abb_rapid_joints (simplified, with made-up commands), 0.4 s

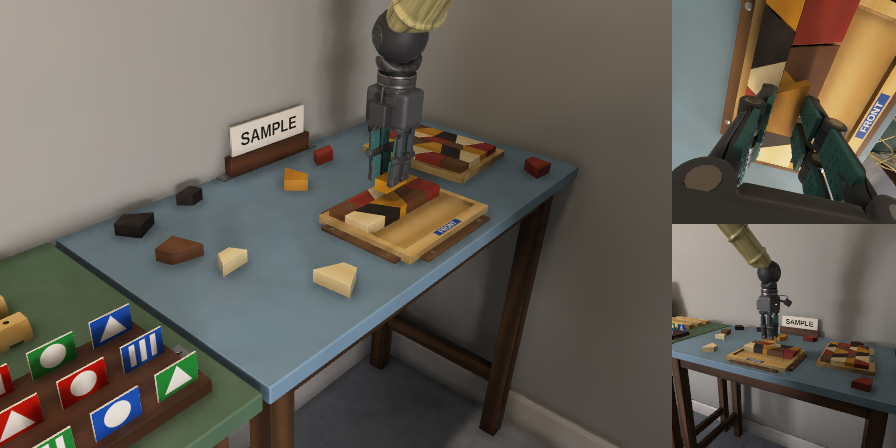R joints 143 -13 -31 114 41 -45 61, 646 -393 83, 0 -1 -100, -93 37 0, 27. Torso joints 476. Camera 440 600 530, 25 -84 -48, -95 -31 4
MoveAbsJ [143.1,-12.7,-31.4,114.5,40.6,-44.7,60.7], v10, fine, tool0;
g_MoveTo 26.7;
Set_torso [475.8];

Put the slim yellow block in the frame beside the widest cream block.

MoveAbsJ [148.3,-13.1,-20.1,119.6,35.3,-38.7,72.6], v300, fine, tool0;
g_MoveTo 19.9;
